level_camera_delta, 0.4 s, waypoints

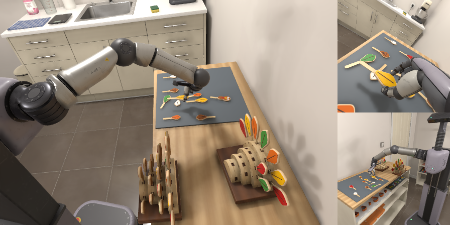R 5 641 812, -34 94 3, 10 0 100, 19, tips 12 17 104, 13 61 105, 6 37 56, -9 35 50. Base. Camera 712, -7 67 74, 99 11 0

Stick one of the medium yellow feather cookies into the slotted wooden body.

R500500500500500500485t500506499i501494499m500500500r500500500 B403511500
